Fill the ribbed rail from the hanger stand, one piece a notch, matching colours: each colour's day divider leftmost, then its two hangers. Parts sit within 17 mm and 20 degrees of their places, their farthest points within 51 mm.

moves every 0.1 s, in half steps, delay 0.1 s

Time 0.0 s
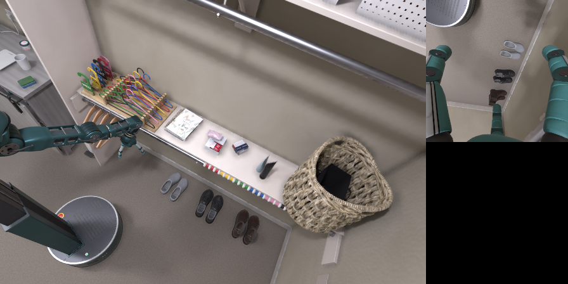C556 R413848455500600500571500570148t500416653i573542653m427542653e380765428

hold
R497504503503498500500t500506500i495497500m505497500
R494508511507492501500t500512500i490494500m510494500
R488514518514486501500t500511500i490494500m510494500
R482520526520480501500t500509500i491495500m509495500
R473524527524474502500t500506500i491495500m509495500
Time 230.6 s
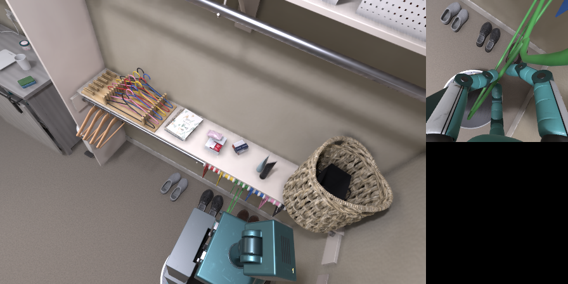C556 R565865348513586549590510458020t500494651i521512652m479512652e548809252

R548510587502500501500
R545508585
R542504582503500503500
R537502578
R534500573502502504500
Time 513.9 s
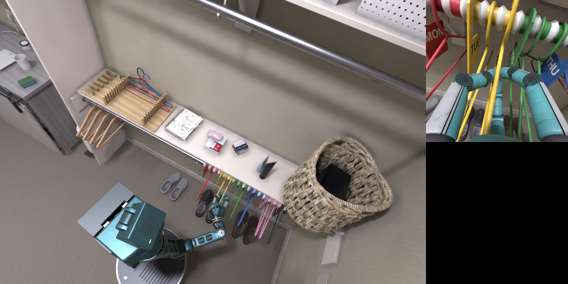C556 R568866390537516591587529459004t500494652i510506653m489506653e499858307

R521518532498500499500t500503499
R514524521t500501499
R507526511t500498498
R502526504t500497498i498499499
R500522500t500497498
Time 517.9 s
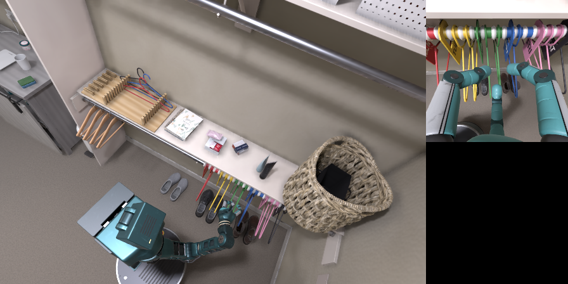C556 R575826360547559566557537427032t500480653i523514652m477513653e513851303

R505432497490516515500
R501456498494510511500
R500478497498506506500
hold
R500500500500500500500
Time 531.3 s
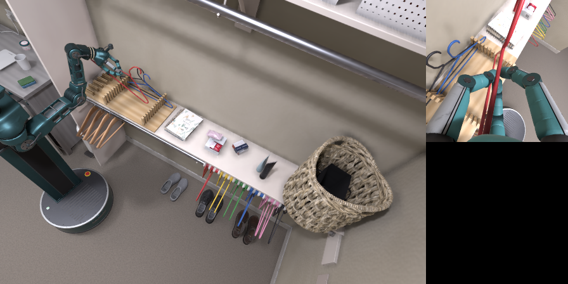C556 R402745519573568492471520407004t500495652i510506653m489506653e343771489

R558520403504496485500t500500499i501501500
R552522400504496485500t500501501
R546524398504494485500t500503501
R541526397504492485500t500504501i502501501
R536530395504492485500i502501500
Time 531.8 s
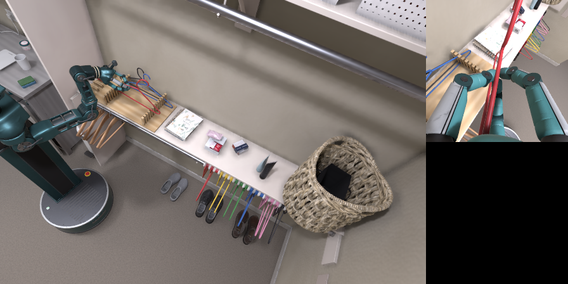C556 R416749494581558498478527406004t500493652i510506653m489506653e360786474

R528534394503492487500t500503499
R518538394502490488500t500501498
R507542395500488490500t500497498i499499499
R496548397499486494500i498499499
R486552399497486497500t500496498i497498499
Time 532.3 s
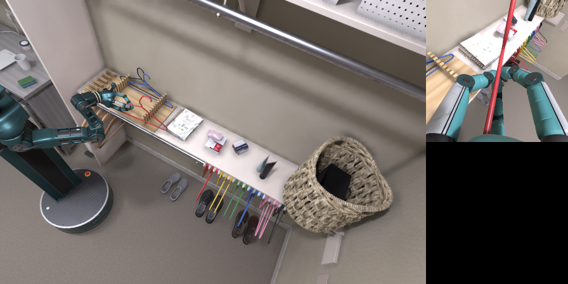C556 R423758467587548507490531405004t500495651i512507652m489506653e372801447

R474556405496484499500t500497499i499499500
R464560414496482502500t500499501
R456562424493480505500t500504501
R452560436492480507500t500507500
R456550452493484505500t500507499
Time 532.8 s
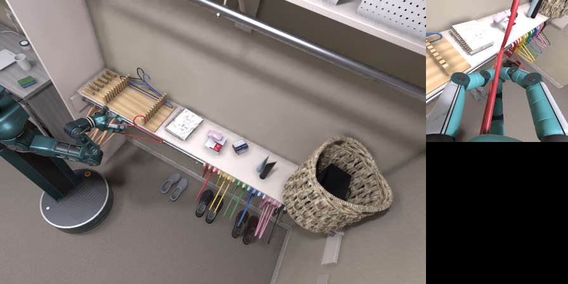C556 R416773444586548518505528404006t500491651i510506652m489506653e372816416

R467536471495488503500t500507499
R482520488497492503500t500504500
R493508497t500501500
Rt500498500i498499500
Rt500497498i497498499
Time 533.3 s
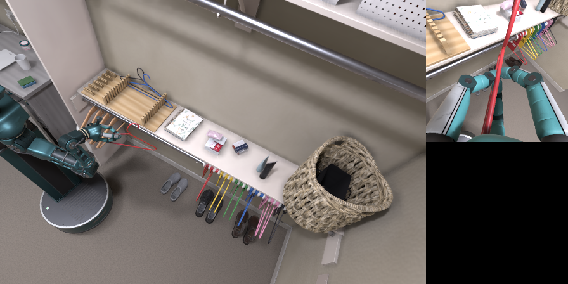C556 R408781437583551524513525404004t500496652i512507653m489507653e367822405

hold
Rt500499499i500500499
B501500500
Rt500501501i502501500 B504500500
B510500500
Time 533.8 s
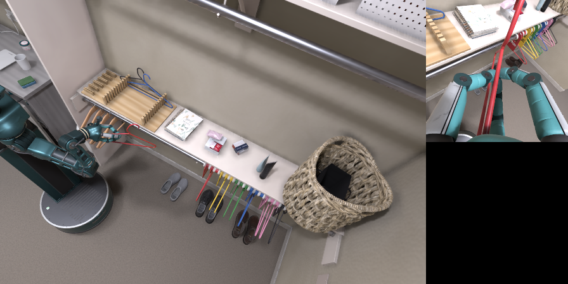C556 R408781437583551524513525404004t500493651i510506652m489506653e367822405

Rt500502501 B517500500
Ri499500501 B524500499
B530500499
Ri497498500 B536500499
Rt500499499 B541500499
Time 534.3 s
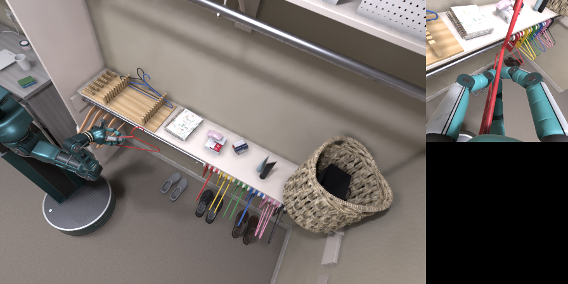C556 R415781432583551524513524404005t500494652i511507653m489506653e375822399

Rt500498498i496498498 B547500499
Rt500497498 B552500499
Rt500498498i499500499 B558500499
Rt500500499 B562500498
Rt500503500i503502500 B566500498
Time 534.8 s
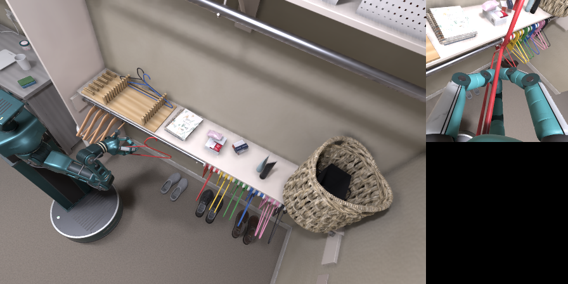C556 R436781416583551524513524404004t500491651i508505652m489506653e395822385

Rt500507500 B568500498
Rt500507499i503502501 B572500498
Rt500507499i503502501 B574500498
Rt500504500i502501502 B575500498
Rt500500501i500500501 B576500498
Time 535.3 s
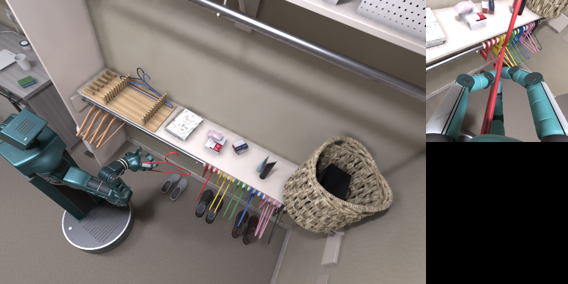C556 R466781395583551523512524404004t500497651i512507653m489506653e424822363

Rt500497501i497498501 B578500498
Rt500496500i495497499 B578500498
Rt500496499i494497498 B577500498
Rt500497498i497499498 B576500498
Rt500497498i500500499 B574500498
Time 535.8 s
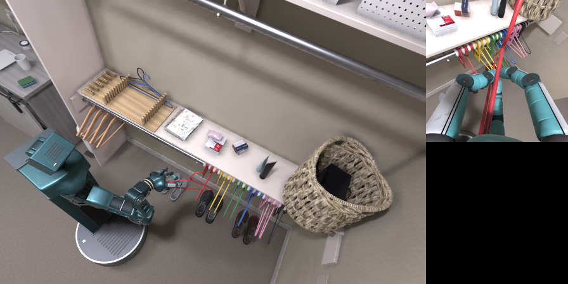C556 R498781370583551523512525404004t500493652i510506653m489506653e456822339

B572500498
Rt500501501i502501500 B569500498
Rt500507500 B566500499
B562500499
Rt500507499i501501500 B558500499
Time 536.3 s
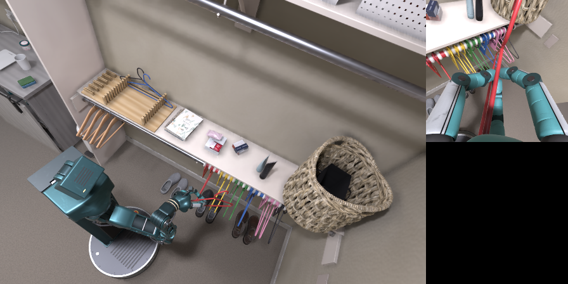C556 R528781348583551523511525404005t500492651i510506653m489506653e486822317

Rt500505500 B553500498
Rt500502500i499500499 B547500499
Rt500498501i498499499 B542500499
Rt500494500i496498498 B537500499
Rt500496499i495497499 B531500499
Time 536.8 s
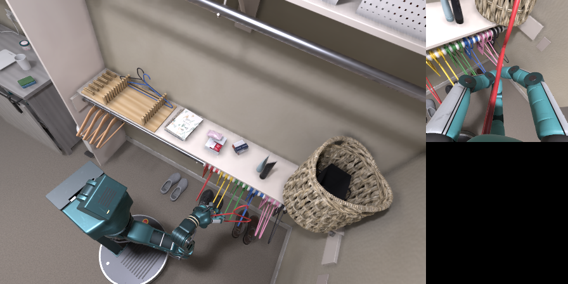C556 R550781332583551522511525404004t500496652i512507653m489507653e507822301

Rt500499499i499500500 B524500499
Ri501501501 B517500500
Rt500503499i503502501 B511500500
Rt500504499i504502501
Rt500504500
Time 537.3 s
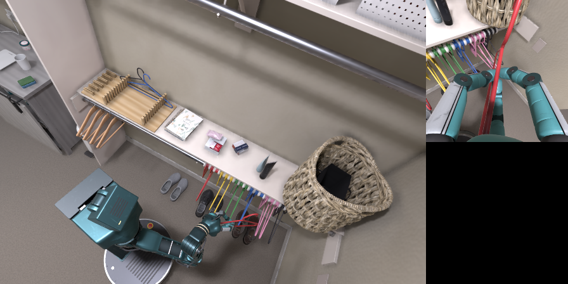C556 R559781324583551522510525404005t500493651i510506653m489506653e516822294

hold
Rt500501501i499500500
Rt500498501i497498499
Rt500495500i494497498
Rt500496499i493496498
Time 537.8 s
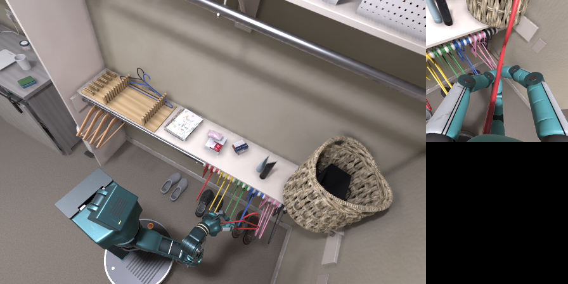C556 R559781325583551522510525404005t500495652i513507653m489506653e517822294

Rt500497498i494497498
Ri499500500
Rt500501499i502501501
Rt500505499i503502501
R497506503500496500500t500507499i505503501
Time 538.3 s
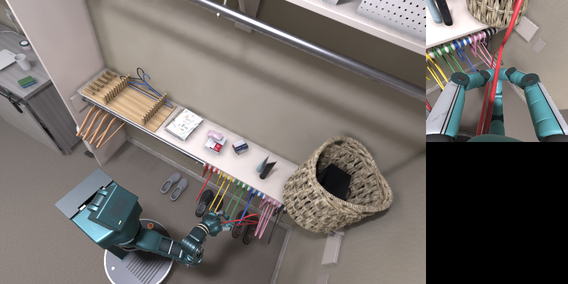C556 R559781325583551522510525404004t500490651i507504652m489506653e517822294

R491518511501490498500t500507499
R482534522501482498500t500507499i504503500
R472550534501474496500t500504500
R465562544502466494500t500499501i500500499
R458568549505462494500t500497500i497498499
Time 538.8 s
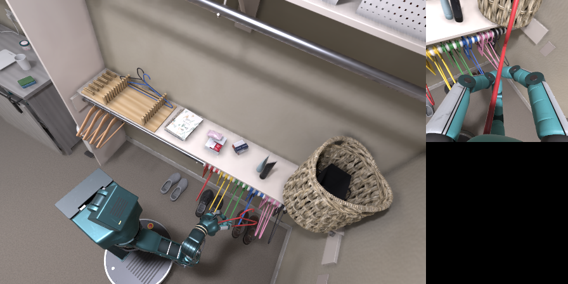C556 R556787329581550532522525406004t500498651i513508653m488507653e512829294

R453570549507460495500t500496500i495497499
R449570551507462495500t500496500i496497500
R446570551505462494500t500495500i498499500
R443570552505460494500t500496500
R441570550507460495500t500498500
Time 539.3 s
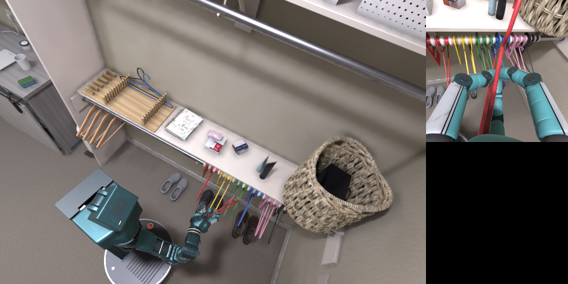C556 R543805343568543559553527420005t500492651i510506652m489506653e493848299

R439570551507462495500t500502501
R438568548508462493500t500507499i501501500
R441564545508464493500t500507499
R449554538507470495500t500507499i501501501
R460538527505478497500t500505499
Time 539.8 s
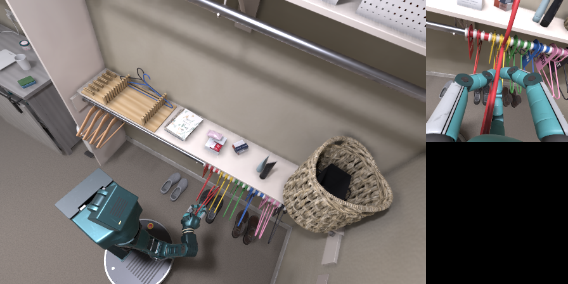C556 R528821355548536580576527441005t500493652i511506652m489506653e473859306

R477520515503486500500t500503499
R491508505t500499499i498499500
Rt500496499i497498499
hold
Rt500499500i499500499
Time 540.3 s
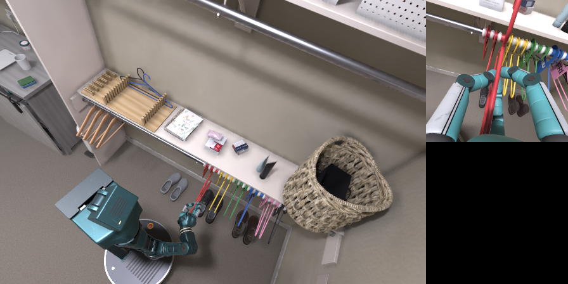C556 R521828360537533587584528454004t500494652i511506653m489506653e467861307

hold
Rt500502501
Rt500503500i501501500
hold
Rt500502499
